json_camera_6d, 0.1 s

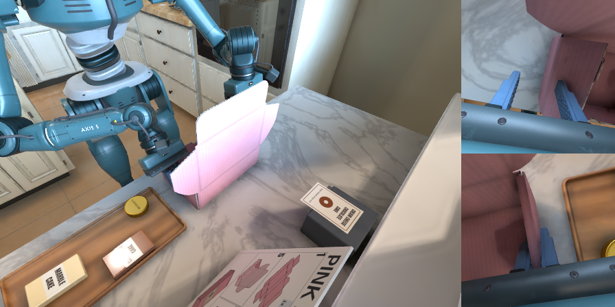R -128 92 599, 41 87 29, -69 50 -52, 9. L 47 -108 676, 11 80 59, -70 49 -52, 54. Base. Camera 511, 1 -72 -69
{"right": {"position": [-0.128, 0.092, 0.599], "rotation": [0.597, -0.008, -0.802, -0.692, 0.501, -0.520], "gripper": 0.009}, "left": {"position": [0.047, -0.108, 0.676], "rotation": [0.708, 0.357, -0.609, -0.698, 0.488, -0.524], "gripper": 0.054}, "base": [0.000, 0.000, 0.000]}

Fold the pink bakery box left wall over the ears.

{"right": {"position": [-0.129, 0.095, 0.601], "rotation": [0.589, -0.020, -0.808, -0.692, 0.503, -0.517], "gripper": 0.000}, "left": {"position": [0.029, -0.085, 0.673], "rotation": [0.706, 0.360, -0.610, -0.699, 0.495, -0.516], "gripper": 0.054}, "base": [0.000, 0.000, 0.000]}
